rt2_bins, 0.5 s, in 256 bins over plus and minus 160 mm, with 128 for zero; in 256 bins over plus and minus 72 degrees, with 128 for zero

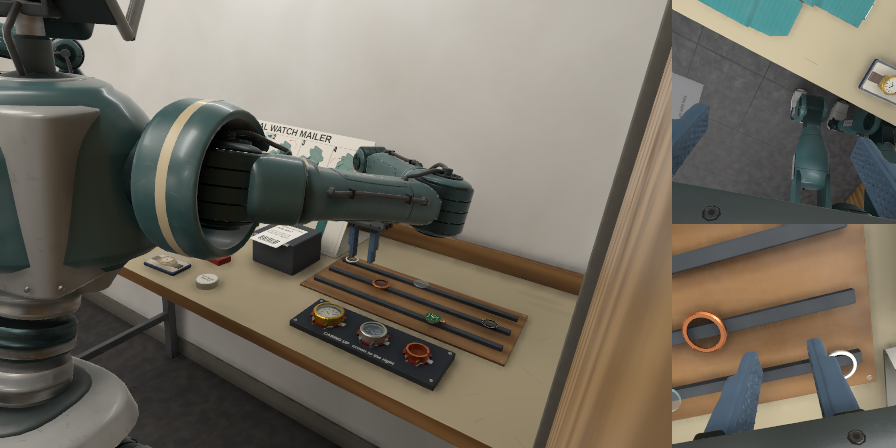R 507 -291 56, -1 0 -100, 26 97 0, 36. L 342 293 224, 0 0 -100, 0 -100 0, 110. Base. Camera -388 -502 486, 89 27 -37, 32 -95 7

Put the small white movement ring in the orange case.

0 162 151 120 128 128 128 171 128 128 128 128 128 128 0 128 128 128
